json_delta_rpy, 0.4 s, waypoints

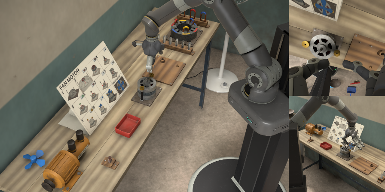R 312 -537 158, 0 0 -100, -60 -80 0, 33, tips 0 -31 157, 30 125 157, 0 25 160, -30 121 160. Base. Camera 1038 910 1442, -31 -66 -68, -90 43 -1

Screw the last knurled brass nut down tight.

{"arm": {"position": {"x": 0.3, "y": 0.1, "z": 0.0}, "rotation": {"roll": 0.0, "pitch": 0.0, "yaw": 27.5}, "grip": 0.18, "thumb": {"thumb_x": 0.0, "thumb_y": 4.3, "thumb_z": 1.1}, "index": {"index_x": 0.0, "index_y": 0.1, "index_z": -0.1}, "middle": {"middle_x": 0.0, "middle_y": -0.8, "middle_z": -0.4}, "ring": {"ring_x": 0.0, "ring_y": 5.0, "ring_z": -4.0}}, "base": {"forward": -0.1, "left": 0.0, "turn_left": 0.0}}
